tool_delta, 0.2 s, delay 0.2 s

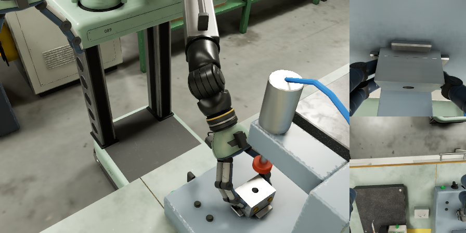R -235 309 479, 0 100 -1, 82 0 58, 126, tips 0 -75 146, 12 74 147, -12 74 147. L 161 585 400, 40 74 -55, 81 0 58, 63, tips 0 42 145, 12 -38 147, -12 -39 147. Camera 686, 0 68 73, 100 0 0

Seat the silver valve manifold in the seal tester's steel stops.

R500500500 L502501501500499500513t500510500i500490500m500490500
